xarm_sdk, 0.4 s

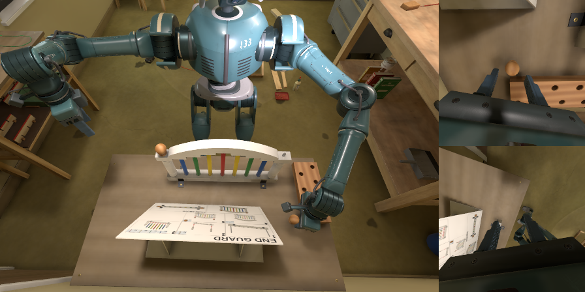R 386 -413 330, 0 0 -100, -86 -51 0, 50. L 592 270 78, 1 0 -100, -97 26 -1, 54. Base. Camera 726 -16 807, -50 0 -87, -2 100 1
right.set_servo_cartesian([386.3, -413.3, 330.4, 180.0, 0.3, -59.6])
right.set_gripper_position(385)
left.set_servo_cartesian([592.4, 269.5, 77.6, -179.5, -0.1, -104.8])
left.set_gripper_position(416)
base.move(0.0, 0.0, 0.0)

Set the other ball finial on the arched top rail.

right.set_servo_cartesian([386.5, -413.3, 330.4, 180.0, 0.3, -59.6])
left.set_servo_cartesian([591.9, 268.7, 42.9, -179.5, -0.1, -104.8])
left.set_gripper_position(354)
base.move(-0.1, 0.0, 0.0)
